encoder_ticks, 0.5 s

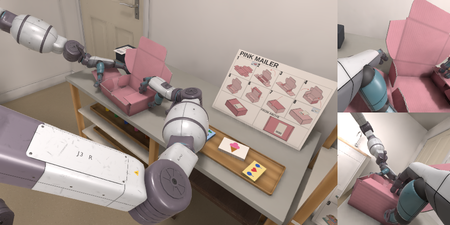R joints 74 38 -53 78 134 -58 -85, 765 -67 72, 4 67 -74, 6 74 67, 49, tips 22 17 153, 30 85 155, 6 88 154. L joints 104 56 -106 94 137 -8 2, 774 160 42, -6 -76 -64, -100 8 0, 119, tips 22 45 130, 30 -160 130, 6 -160 131. Torso joints 417. Base. Camera 135 -665 641, 64 47 -60, 64 -76 9
2889,2485,1449,2934,3576,1392,1081,49,22,17,153,30,85,155,6,88,154,3237,2684,842,3121,3603,1957,2066,119,22,45,130,30,-160,130,6,-160,131,417,0,0,2048

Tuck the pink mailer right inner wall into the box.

2890,2486,1448,2934,3574,1392,1083,32,22,23,153,30,79,154,6,82,153,3232,2671,834,3120,3597,1974,2073,119,21,45,130,30,-159,131,6,-160,131,417,0,0,2048
